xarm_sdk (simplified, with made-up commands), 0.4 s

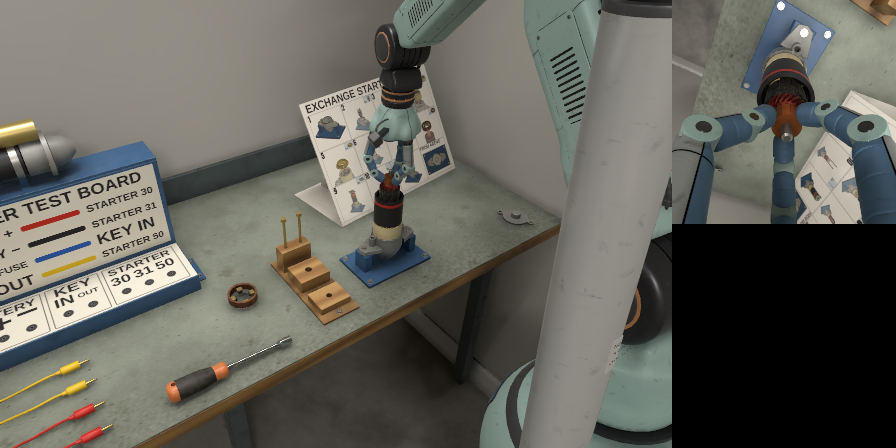R 496 -82 218, 0 2 -100, 100 -5 0, 17, tips 0 -15 146, 16 10 146, -14 8 146. Base. Camera -173 501 744, 67 -45 -59, -56 -83 -1
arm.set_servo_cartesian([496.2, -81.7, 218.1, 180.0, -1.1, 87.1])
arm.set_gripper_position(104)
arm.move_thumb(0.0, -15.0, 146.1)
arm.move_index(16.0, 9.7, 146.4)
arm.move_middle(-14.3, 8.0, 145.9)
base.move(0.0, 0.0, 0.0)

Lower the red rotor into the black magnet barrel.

arm.set_servo_cartesian([496.3, -82.1, 209.1, 179.9, -1.1, 87.1])
arm.set_gripper_position(15)
arm.move_thumb(0.0, 4.7, 135.1)
arm.move_index(-9.2, -7.0, 128.4)
arm.move_middle(9.6, -5.7, 130.0)
base.move(0.1, 0.1, 0.0)
